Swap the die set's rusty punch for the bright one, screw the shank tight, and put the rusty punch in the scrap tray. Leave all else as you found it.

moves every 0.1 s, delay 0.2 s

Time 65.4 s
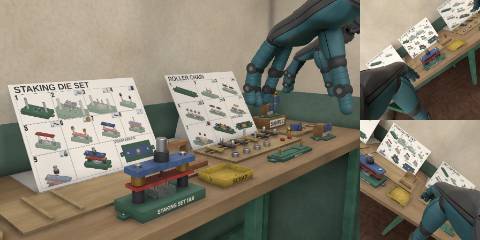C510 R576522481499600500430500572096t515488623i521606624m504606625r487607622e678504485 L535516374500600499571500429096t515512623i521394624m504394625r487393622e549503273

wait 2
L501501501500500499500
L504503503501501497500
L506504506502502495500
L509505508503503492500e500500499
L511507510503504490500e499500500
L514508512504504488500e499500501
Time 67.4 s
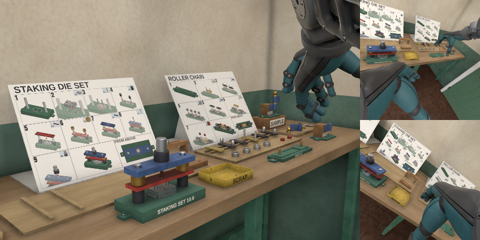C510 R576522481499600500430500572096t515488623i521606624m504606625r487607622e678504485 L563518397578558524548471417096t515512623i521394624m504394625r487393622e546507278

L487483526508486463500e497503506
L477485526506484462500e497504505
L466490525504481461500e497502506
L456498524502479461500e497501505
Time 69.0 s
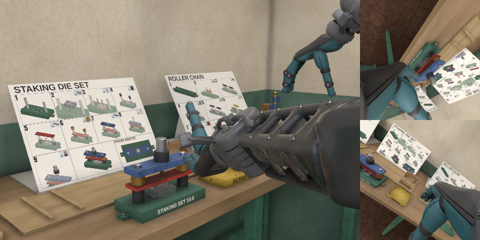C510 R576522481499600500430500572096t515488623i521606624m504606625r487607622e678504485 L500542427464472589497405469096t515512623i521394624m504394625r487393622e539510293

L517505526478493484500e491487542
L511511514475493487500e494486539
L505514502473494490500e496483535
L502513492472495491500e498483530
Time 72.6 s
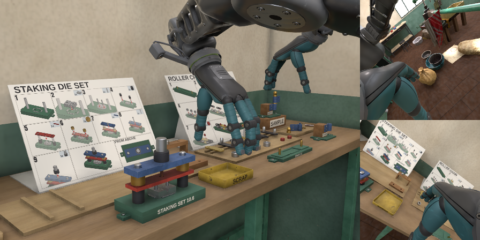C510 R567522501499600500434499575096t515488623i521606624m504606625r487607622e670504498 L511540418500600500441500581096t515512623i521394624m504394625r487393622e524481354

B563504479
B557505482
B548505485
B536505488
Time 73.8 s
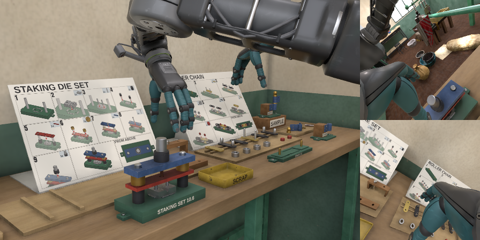C510 R550522537499600500441500581096t515488623i521606624m504606625r487607622e652504526 L488540459500600500449500586096t515512623i521394624m504394625r487393622e492481398

hold
hold
R496504493500496500500t500505501i500495501m500494500r500494500 L496508501t500495501i500505501m500506500r500506500
R492509485500491500500t500512501i500488501m500488500r500488500 L493516501t500489501i500512501m500512500r500512500
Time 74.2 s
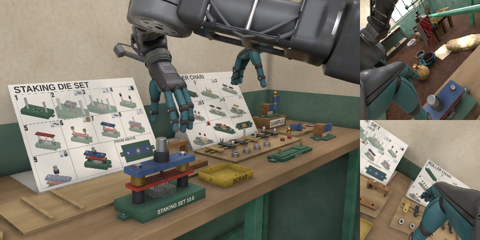C510 R550522537499600500441500581096t515488623i521606624m504606625r487607622e652504526 L488540460500600500449500586096t515512623i521394624m504394625r487393622e492481398

R486516473500484500500i500486501m500488500r500488500 L493523501t500489501i500514501m500512500r500512500
R481521465500479500500t500513500i500488500m500488500r500488500 L497524501t500487500i500512500m500512500r500512500
R477526457500475500500t500512500i500489500m500488500r500488500 L499523500t500488500i500511500m500512500r500512500
R475527454500473500500t500513500i500489500m500488500r500488500 L499520500t500488500i500511500m500512500r500512500e500505502
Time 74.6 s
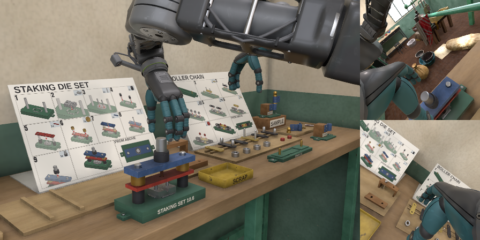C510 R546527530499600500429499570079t515499624i521592626m504594625r488595622e651505526 L486547460500600500449500586079t515501624i521408626m504406625r488405622e492483399

R477526456500474500500t500513500i500489500m500488500r500488500 L499517500t500487500i500511500m500512500r500512500
R479523462500477500500t500511500i500488500m500488500r500488500 L500514500t500489500i500510500m500511500r500511500
R485517472499483500500t500510500i500488500m500488500r500488500 L500513500t500496500i500502500m500501500r500506500
R490512481499488500500t500509500i500494500m500495500r500495500 L500511500t500499500i500504500m500504500r500504500
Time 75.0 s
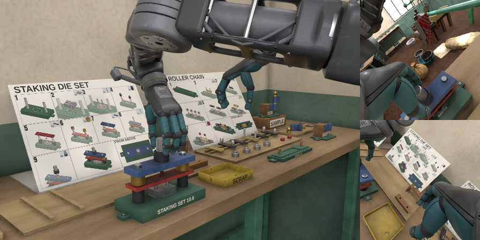C510 R536537513500600501408500540049t515515624i521579626m504579625r488579622e645511524 L485555460500600500449500586050t515486624i521421626m504421625r488420622e492486401

R495506490t500502500i500496500m500495500r500495500 L500507500t500490500i500512500m500512500r500511500
R498502497500498500500t500503500 Lm500512500
Ri500497499m500498499 Lt500489500i500501500m500506500r500505500
Rt501510498i500493498m500497499 Lt500500499i500504499r500505500
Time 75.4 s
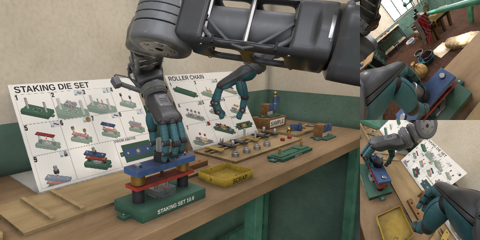C510 R532542506500600500404500527032t515523624i521569626m504570625r488570622e642513523 L485559460500600500449500586034t515478625i521429626m504430626r488430622e492489401

Rt500503500i500498500m500499500 Lt501492498i500510498m500503499r500505500
Rt501508498i500496499m500497499 Lt501484495i499516496m500507497
Rt499496501i500504501m500501501 Lt502478493i499518495m500508497
hold
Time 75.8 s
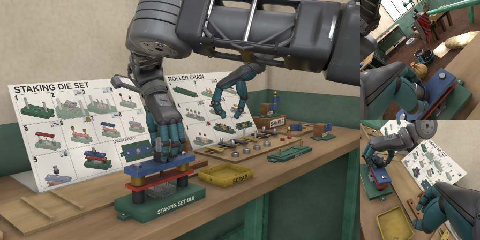C510 R532542506500600500404500526022t516529624i521565625m504568625r488569622e641513523 L486559460500600500449500586029t515476624i521430626m504432626r488438622e491489401

Lt502478494m501507498
hold
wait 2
L500500501500479500500
L500500500500458500500e494504483
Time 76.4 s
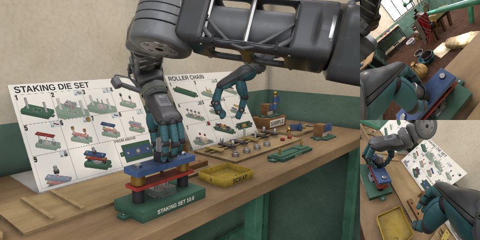C510 R532542506500600500404500526028t515525624i521568625m504568626r488569622e642513523 L486559460500600500449500586028t515474624i521431626m504433625r488439622e492489401

L499500500501443500500
L500499500501439500500e490501459
L500499500500437500500
L500499500500436499500e494499443
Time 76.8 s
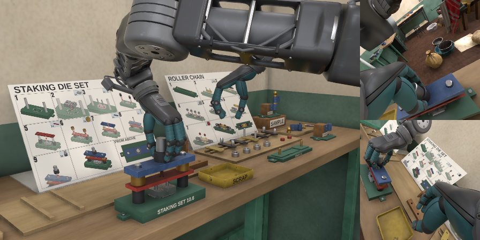C510 R532542506500600500404500526028t515525624i521568625m504568626r488569622e642513523 L485559460500600500415500553028t514474624i521431626m504433626r488439622e489490395

L501499500501436499500
L501499499501437500500e501499440
L501499500501442500500t504478493m500508497
L501499500501447500500
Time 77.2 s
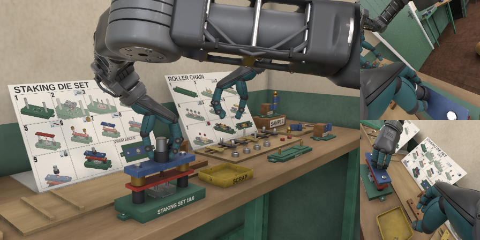C510 R532542506500600500404500526028t515525624i521568625m504568626r488569622e642514523 L485559460500600499406499467028t514475624i521431626m505433625r488439622e486490373

L501499500501453499500e507498466
L501499500501459499500
L501499500500463500500
L502499501500465500500t506477493e504504485
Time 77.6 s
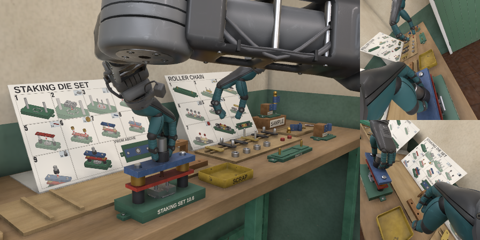C510 R532542506500600500404500526028t515525624i521568625m504568626r488569622e642513523 L486559460500600500455500411028t514475624i521432626m504433625r488439622e488490355

L502500501500465500500e502511490
L502500501500465500500e501512493
L502500501500465500500e499511500
L502500501500463500500
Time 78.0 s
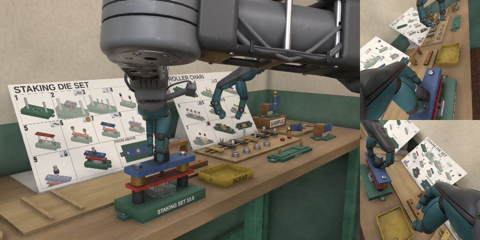C510 R532542506500600500404500526028t515525624i521568625m504568626r488569622e642514523 L486559460501600500504500400028t514475624i521432626m504433625r488439622e490491348

L502500501499459500500
L502500502499455501500
L502500502499450501500
L501500502499443500500
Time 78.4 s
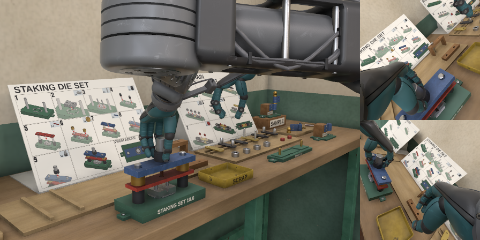C510 R532542506500600500404500526028t515525624i521568625m504568626r488569622e642513523 L486559460501600500554500416028t514475624i521431626m504433625r488439622e489494350

L501500502499438500500t507478493e494488561
L501500502499436501500
L501500503499436501500e502496563
L501500503499436500500
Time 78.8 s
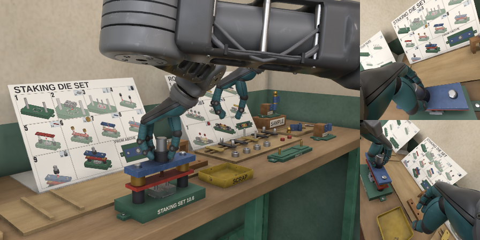C510 R532542505500600500404500526028t515525624i521568625m504568626r488569622e641513523 L486559460502600501597499478027t514475624i521431626m504433625r488439622e486491368

L500500503498438500500e509493551
L500500502498442500500e513481546
L500499502499456500500t503488498i499509498m500504499e512479532
L500500502499477500500t500501500i500501500m500501500
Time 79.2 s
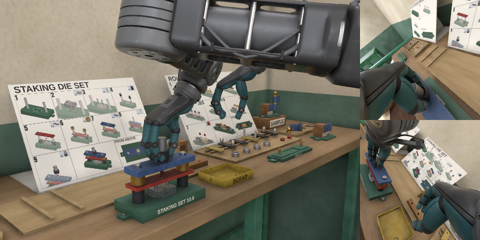C510 R532542505500600500404500526028t515525624i521568625m504568626r488569622e641513523 L486559460501600501579499561027t515475624i521431626m504433625r488439622e488489390

Lt500503500i500498500m500498500r500498500
L500500502t500504500i500496500m500496500r500495500
Lt501505500i500495500m500494500r500489500
Lt500503500i500496499m500495499r500489500
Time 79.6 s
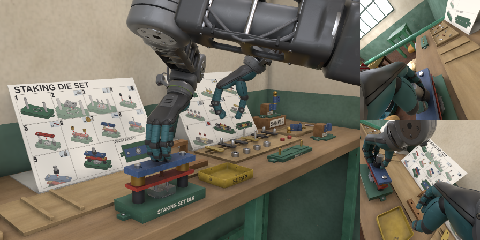C510 R532542506500600500404500526028t515525624i521568625m504568626r488569622e642514523 L486558460500600500549500587031t514477624i521430626m504432626r488439622e491484398

Li500499499r500492500
Lm500499500
L500500500500511500500t500503500i500498500m500497500r500496500
L500500500500531500500
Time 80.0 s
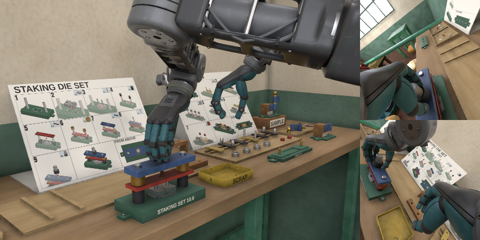C510 R532542506500600500404500526028t515525624i521568625m504568626r488569622e642514523 L486558460500600500549500587040t515480624i521425625m504426625r488427622e491484398

L500500499500549501500m500498500r500497500e495490473
L501500499500559501500
L501500499500562500500e494493454
L501500499500563499500
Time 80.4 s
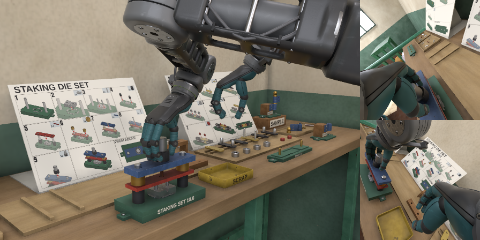C510 R532542506500600500404500526028t515525624i521568625m504568626r488569622e642513523 L485558460500600500578500563045t515483624i521423625m504423625r488423622e490482393

L501500499500564500500e495516436
L501500499500564500500
L500500499501559500500
L499499500501552500500
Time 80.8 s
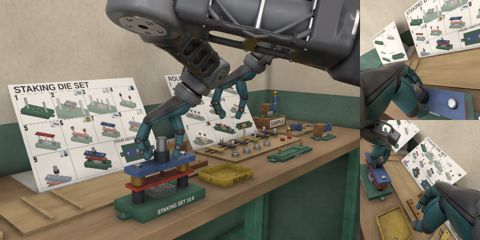C510 R532542506500600500404500526028t515525624i521568625m504568626r488569622e642513523 L486558460500600500598500479045t515483624i521423625m504423625r488423622e487483371

L499500499501547500500
L499499500501543500500e506506477
L499500499500538500500
L498499500500535500500
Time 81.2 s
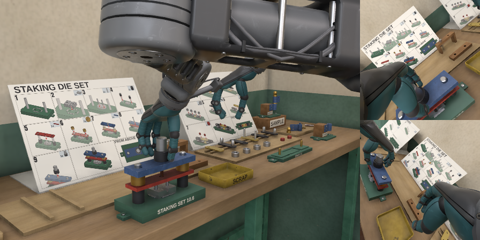C510 R532542506500600500404500526028t515525624i521568625m504568626r488569622e642513523 L486558460500600499556500417045t515483624i521423625m504423625r488423622e489491351

L499500500500535499500
L499499500500536500500e498509502
L499500500500537500500
L500501500500537500500e495512512
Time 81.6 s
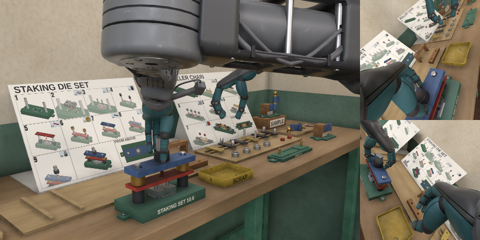C510 R532542506500600500404500526028t515525624i521568625m504568626r488569622e642514523 L486558460500600500507500400045t515483624i521423625m504423625r488423622e490492348

L500500501500541500500e493518519
L500501500500547500500
L500501500500553500500
L499499501501558500500
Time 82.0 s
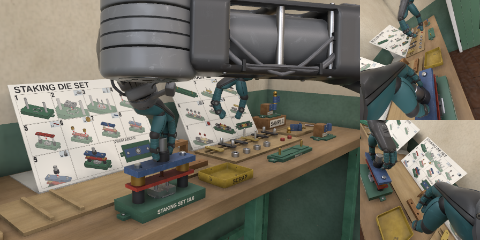C510 R532542506500600500404500526028t515525624i521568625m504568626r488569622e642513523 L486558460500600499456499410045t515483624i521423625m504423625r488423622e488497353

L499500501500562501500t501498500i500501500r500503500
L500500501500564501500t501492500i500504500m500502500e499501560
L500500501500564501500t500498500i500501500m501500500
L499500500500564501500t500491499i500505500m500503500e508495552
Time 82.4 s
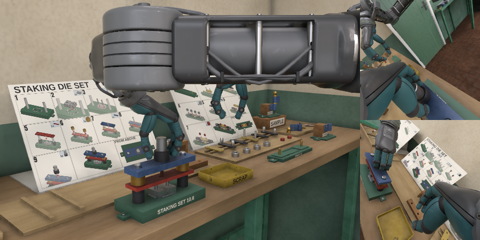C510 R532542506500600500404500526028t515525624i521568625m504568626r488569622e642513523 L485558460500600500405500469045t515483624i521423625m504423625r488423622e485501372

L499501500499562502500t500501500i500501500m500500501
L499500501499559502500t500493499i500505499m500502500e509489537
Re500503499 L499500501499550502500t501489498i500506499m500503499r500505500e509484525
L499499500499529502500t502479495i499511498m500507498r500506500
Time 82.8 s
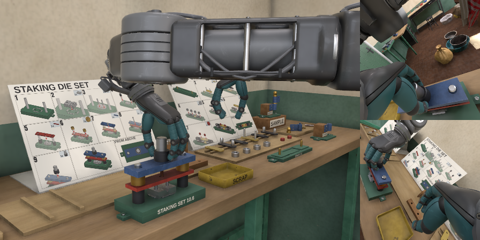C510 R532542506500600500404500526028t515525624i521568625m504568626r488569622e641513523 L486558460501600501416500554035t515477624i521428625m504425625r488425622e488500392

L498500499499504501500t501482495i499512497
L499500498500477501500t501482495i499514497m500505499r500503500
L499500498500456501500t502481495i500515497m500504500r500502500e494503481
L500500498500443500500r500502500
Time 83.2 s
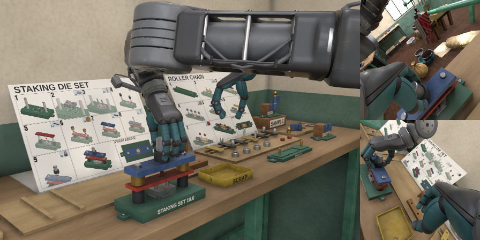C510 R532542506500600500404500526028t515525624i521568625m504568626r488569622e641514523 L486558460501600500447501585028t515473623i521428625m504430624r488431622e490496399

L500500499500437499500e491502459
L501500498500435499500
L501500499500435500500
L502500499500435500500t505480494e499500439
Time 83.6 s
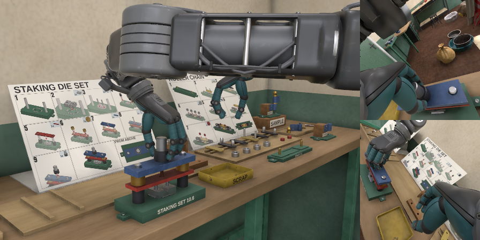C510 R532542506500600500404500526028t515525624i521568625m504568626r488569622e641514523 L485558460500600500404500529028t513473624i522430625m504431625r488433622e487498388

L502500499501437499500
L503500500501442499500
L503500500501446499500
L503500501501451499500e508497466
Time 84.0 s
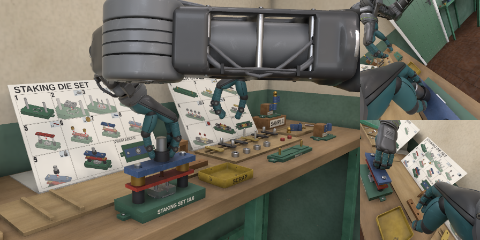C510 R532542506500600500404500526028t515525624i521568625m504568626r488569622e641514523 L485558460499600499417499444028t513473624i522430625m504431625r488433622e486498365

L503499501501457500500t506479494
L503500501501460500500
L503500502501461500500
L503500502501461500500
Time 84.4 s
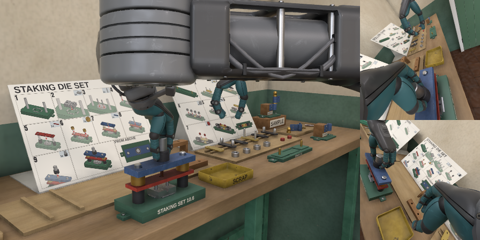C510 R532542506500600500404500526028t515525624i521568625m504568626r488569622e641514523 L485558459500600499472499404028t513473624i522430625m504431625r488433622e488497350

L503500503501461500500
L503500503501460500500t507479494
L503500503501458500500
L503500503501455500500
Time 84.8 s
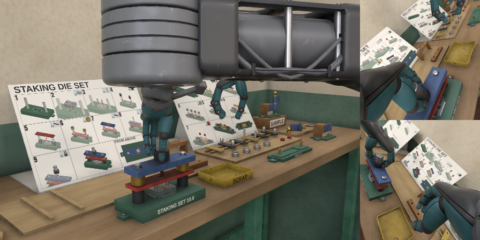C510 R532542505500600500404500526028t515525624i521568625m504568626r488569622e641514523 L485558459500600499526499403028t513474624i522430625m504431625r488433622e489497347

L502500504501450500500e491493536
L502500504500443500500e491489552
L501500504500438500500e493490562
L501500504500436501500e497495565
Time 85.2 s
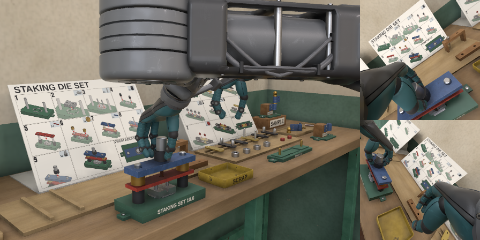C510 R532542505500600500404500526028t515525624i521568625m504568626r488569622e641514523 L486558459501600499578499437028t514474624i521430625m504431625r488433622e487496355

L500500504500436501500t508479494e501498563
L499501504500436501500e505497558
L499501503500438501500e509486552
L499501503500441501500e513474546
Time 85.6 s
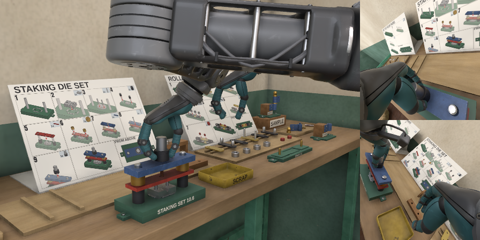C510 R532542505500600500404500527028t515525624i521568625m504568626r488569622e641514523 L486558460501600500598499520028t514474624i521430625m504431625r488433622e486494379

L498500502500454501500e513473534
L498500502500475501500
L498500501500491500500
hold
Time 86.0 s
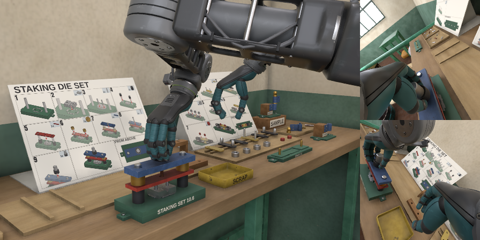C510 R532542506500600500404500527028t515525624i521568625m504568626r488569622e641514523 L486558460500600500555500583028t514473624i521429626m504431625r488433622e490486396

hold
Lt504489497i499508498m500502499
Lt500499500i500501500m500501500
Lt500502500i500498500m500498500r500498500
Lt500504500i500496500m500496500r500495500
Lm500496500
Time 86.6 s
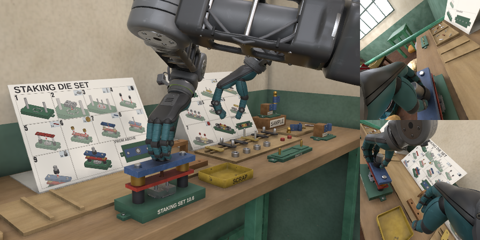C510 R532542506500600500404500526028t515525624i521568625m504568626r488569622e641514523 L486558460501600500549500587029t515473624i521428626m503431625r488433622e491485398

Li500498500m500497500
Lt500503500i500501500m500499500r500496500
hold
L500500500500510501500t500506500i500498499m501497500r500495500
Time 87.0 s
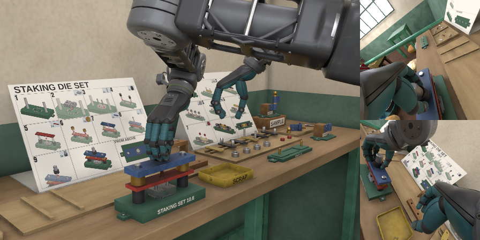C510 R532542506500600500404500526028t515525624i521568625m504568626r488569622e641514523 L486558460500600500549500587036t515477624i521425626m503426625r488429622e491485398

L500500499500529501500i500498499
L500500498500547500500i500498500e495489473
L501500498500558500500
L501500499500562500500e494493454
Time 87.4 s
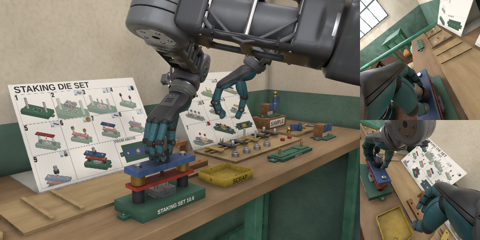C510 R532542506500600500404500526028t515525624i521568625m504568626r488569622e641514523 L486558460500600500563500578043t515482624i521424625m504424625r488424622e491484395

L501500499500563500500
L501500500500563500500e495515437
L501500499500562500500
L501500499500559500500
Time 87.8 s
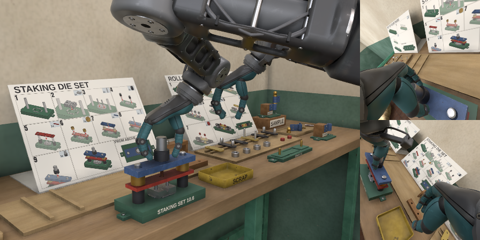C510 R532542506500600500404500526028t515525624i521568625m504568626r488569622e641514523 L486558460500600500600500504045t515483624i521423625m504423625r488423622e488482378

L500499499501553500500
L499499500501548500500
L498499500501543499500e506508475
L498499500501539499500
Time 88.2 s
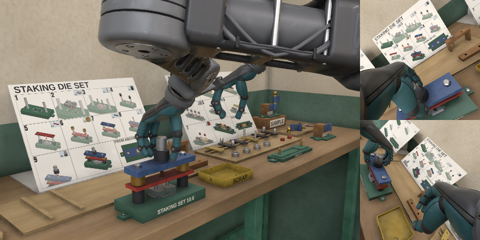C510 R532542506500600500404500526028t515525624i521568625m504568626r488569622e641514523 L487558459500600499571500429045t515483624i521423625m504423625r488423622e488490355

L498499500501537500500
L499500500500536500500
L499500500500537500500
L499500500500537500500e496510510
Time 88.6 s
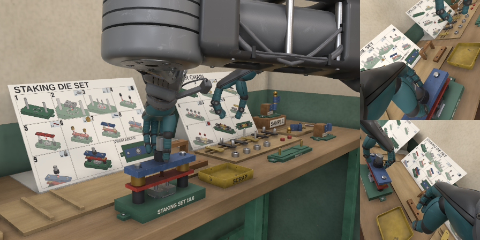C510 R532542506500600500404500526028t515525624i521568625m504568626r488569622e641514523 L486558459500600500521500402045t515483624i521423625m504423625r488423622e490492347

L500500500500538500500e495515512
L501501500500542500500e493519519
L500500500500548500500
L499500500500553500500
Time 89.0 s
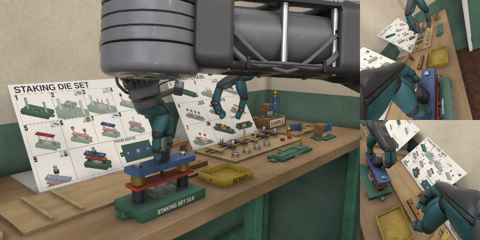C510 R532542506500600500404500526028t515525624i521568625m504568626r488569622e641514523 L486558459500600499470500405045t515483624i521423625m504423625r488423622e489496350

L499499501501558501500
L500500501501562501500t500498500i500501500r500503500
L500501501500564501500t501492499i500504499m500502500e499501560
L500501501499564501500t500498500i500501500m499500500
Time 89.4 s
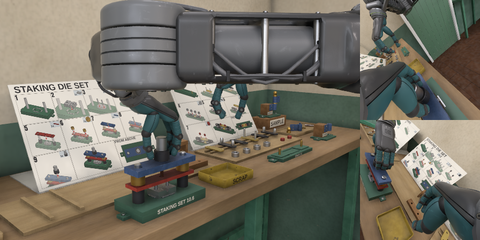C510 R532542506500600500404500527028t515525624i521568625m504568626r488569622e641514523 L486558459500600500414500449045t515483624i521423625m504423625r488423622e486500365

L499500501499564501500t501491499i500505500m500502500e507497555
L499501500499563501500t501484497i500509499m500505499
L499500500499559502500t501481496i499511498m500506499r500504500e509488534
L500500500499549502500t500487497i500506498m500503499e507484525
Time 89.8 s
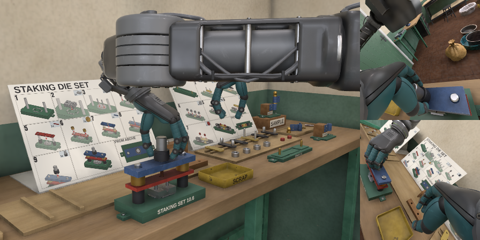C510 R532542506500600500404500526028t515525624i521568625m504568626r488569622e641514523 L486558459501600501406501535039t515479624i521426625m504424625r488426622e487501388

L500500500499529502500t500483496i500508498m500502500
L500500499500505501500i500509498
L500500498500477501500t500481495i499513498m500505500r500503500e497500492
L500500498500456501500i499513497m500505499r500504500
